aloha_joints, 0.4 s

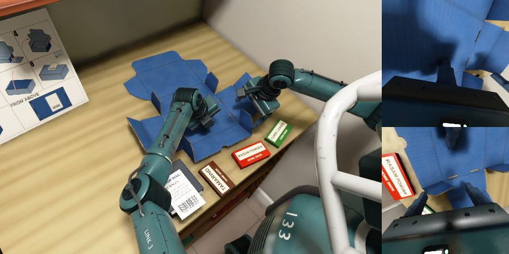R joints 54 54 -58 110 62 -89 -43, 470 -256 78, 22 1 -98, 98 2 22, 93. L joints 57 -6 -62 53 67 -67 46, 519 -155 16, 1 -54 -84, 0 -84 54, 0. Torso joints 377. Base. Camera 113 269 758, 45 -39 -80, -50 -85 13
[0.998, -0.109, -1.080, 0.920, 1.172, -1.165, 0.800, 0.00, 0.934, 0.940, -1.005, 1.913, 1.089, -1.559, -0.756, 0.84, 0.377, 0.000, 0.000, 0.000]

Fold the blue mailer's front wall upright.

[0.991, -0.123, -1.088, 0.882, 1.169, -1.157, 0.783, 0.01, 1.014, 0.859, -0.996, 1.769, 1.103, -1.599, -0.823, 0.84, 0.376, 0.000, 0.000, 0.000]
